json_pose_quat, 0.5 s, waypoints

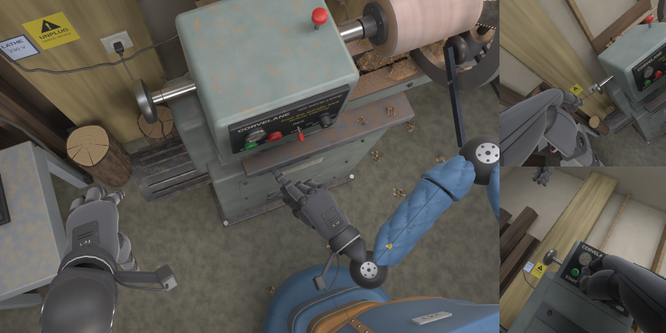R 451 103 310, 69 28 -67, 68 7 73, 0, tips 35 77 95, 29 107 123, 6 40 65, -13 37 60. L 443 402 553, 0 0 -100, -100 0 0, 96, tips 17 13 122, 29 -106 123, 6 -107 125, -18 -107 121. Camera 303 246 1215, 25 -9 -96, -35 -94 0
{"right": {"position": [0.451, 0.103, 0.310], "rotation": [0.195, 0.578, 0.707, 0.359], "gripper": 0.000, "thumb": [0.035, 0.077, 0.095], "index": [0.029, 0.107, 0.123], "middle": [0.006, 0.040, 0.065], "ring": [-0.013, 0.037, 0.060]}, "left": {"position": [0.443, 0.402, 0.553], "rotation": [0.001, 0.707, -0.707, 0.000], "gripper": 0.096, "thumb": [0.017, 0.013, 0.122], "index": [0.029, -0.106, 0.123], "middle": [0.006, -0.107, 0.125], "ring": [-0.018, -0.107, 0.121]}}

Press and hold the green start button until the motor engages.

{"right": {"position": [0.503, 0.128, 0.285], "rotation": [0.195, 0.576, 0.706, 0.362], "index": [0.030, 0.111, 0.121], "ring": [-0.013, 0.037, 0.059]}}
